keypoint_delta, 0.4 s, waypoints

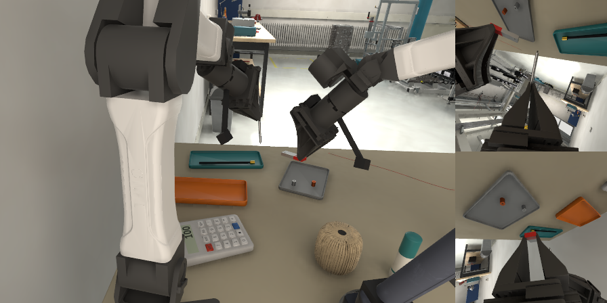R 193 327 611, -46 80 37, -71 -9 -69, 19. L 79 257 670, 65 55 53, -74 28 61, 5. Camera 425, 2 47 88, 100 -3 0

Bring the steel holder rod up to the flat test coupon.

R522496506445476483474482486 L532495474517476504507487504
